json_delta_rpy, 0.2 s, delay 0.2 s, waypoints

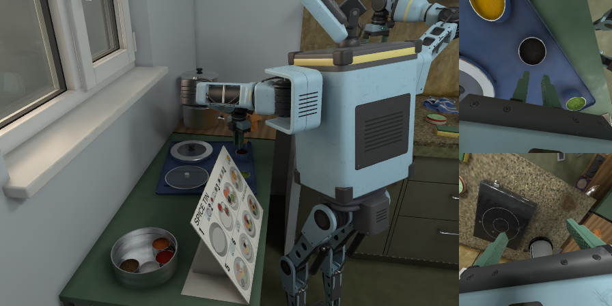R 354 -507 455, 0 0 -100, 0 100 0, 110. L 429 174 103, -1 1 -100, -99 -13 1, 24. Base. Camera -797 912 832, 77 -43 -48, -49 -87 0

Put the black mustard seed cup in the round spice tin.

{"right": {"position": {"x": -0.5, "y": 0.1, "z": -0.3}, "rotation": {"roll": 0.0, "pitch": -0.1, "yaw": 0.1}}, "left": {"position": {"x": 18.0, "y": -31.1, "z": -8.5}, "rotation": {"roll": -0.5, "pitch": -0.1, "yaw": 0.0}}, "base": {"forward": 0.6, "left": 0.2, "turn_left": 0.0}}
